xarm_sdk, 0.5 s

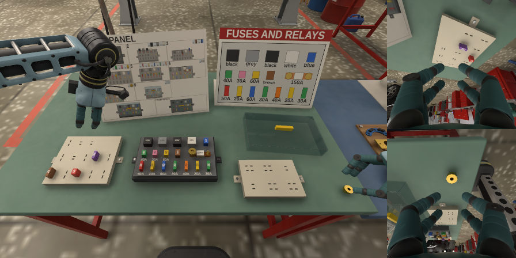R 314 -453 77, 1 42 -91, -100 1 -1, 37, tips 19 -27 131, 19 26 131, -19 27 131, -19 -26 131. L 468 312 160, -17 47 -87, -94 -35 0, 25, tips 19 20 131, 19 -21 131, -19 -21 131, -19 20 131. Base. Head 0 52. Camera 128 -2 544, 62 0 -78, 0 -100 0
right.set_servo_cartesian([313.5, -453.4, 77.3, -179.5, 24.9, -90.5])
right.set_gripper_position(281)
right.move_thumb(18.6, -26.7, 131.3)
right.move_index(18.6, 26.4, 130.8)
right.move_middle(-18.6, 26.6, 130.7)
right.move_ring(-18.6, -25.8, 130.7)
left.set_servo_cartesian([467.6, 311.8, 160.3, 179.8, 29.9, -69.8])
left.set_gripper_position(187)
left.move_thumb(19.1, 20.1, 130.6)
left.move_index(18.6, -20.7, 130.9)
left.move_middle(-18.6, -20.7, 131.3)
left.move_ring(-18.6, 20.0, 130.7)
base.move(0.0, 0.0, 0.0)
head.move(0.0, 51.5)

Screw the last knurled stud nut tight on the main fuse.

right.set_servo_cartesian([312.8, -458.2, 57.9, -179.7, 24.3, -90.4])
right.set_gripper_position(285)
right.move_thumb(18.6, -26.1, 130.7)
right.move_index(18.6, 27.0, 130.7)
right.move_middle(-18.6, 26.2, 130.8)
right.move_ring(-18.6, -25.7, 130.8)
left.set_servo_cartesian([467.6, 311.9, 160.3, 179.7, 29.9, -69.9])
left.set_gripper_position(186)
left.move_index(18.6, -20.2, 130.9)
left.move_middle(-18.6, -20.8, 131.4)
left.move_ring(-18.6, 20.4, 130.8)
base.move(0.0, 0.1, 0.0)
